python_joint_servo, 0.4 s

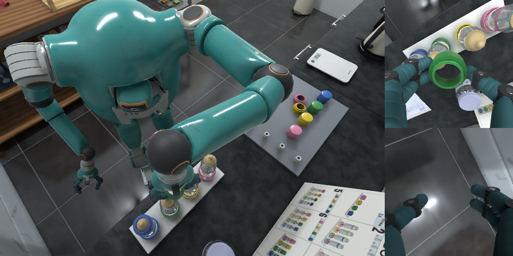R joints -18 24 -21 92 149 45 -36, 148 -386 465, 35 -37 -86, -15 -93 34, 61, tips 0 -39 145, 12 39 146, -12 39 146. L joints 110 36 -65 91 -84 99 159, 466 -8 1007, 0 0 -100, 18 98 0, 44, tips 0 31 145, 12 -30 146, -12 -30 146. Torso joints 440. Base. Camera 598 -35 1536, -46 23 -86, 41 91 3
right.servo_j([-0.316, 0.422, -0.367, 1.606, 2.595, 0.780, -0.635])
right.gripper.move(0.061)
right.move_thumb(0.000, -0.039, 0.145)
right.move_index(0.012, 0.039, 0.146)
right.move_middle(-0.012, 0.039, 0.146)
left.servo_j([1.918, 0.631, -1.141, 1.580, -1.458, 1.731, 2.772])
left.gripper.move(0.044)
left.move_thumb(0.000, 0.031, 0.145)
left.move_index(0.012, -0.030, 0.146)
left.move_middle(-0.012, -0.030, 0.146)
torso.move(0.440)
base.move(0.000, 0.000, 0.000)

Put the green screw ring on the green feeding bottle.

right.servo_j([-0.316, 0.423, -0.367, 1.605, 2.595, 0.778, -0.634])
left.servo_j([1.933, 0.559, -1.156, 1.496, -1.478, 1.709, 2.827])
left.gripper.move(0.029)
left.move_thumb(0.000, 0.013, 0.140)
left.move_index(0.012, -0.017, 0.143)
left.move_middle(-0.012, -0.017, 0.143)
